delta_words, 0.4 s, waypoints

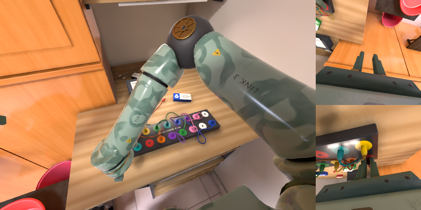R -144 440 232, -20 77 61, -94 4 -35, 11. L -376 219 153, -17 87 47, -94 0 -34, 26. Base. Head -20 47. Camera 485, 0 73 69, 100 0 0

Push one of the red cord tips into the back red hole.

R right 1 down 11 tipnear 1 tipright 1 close 11 L away 1 B500500500
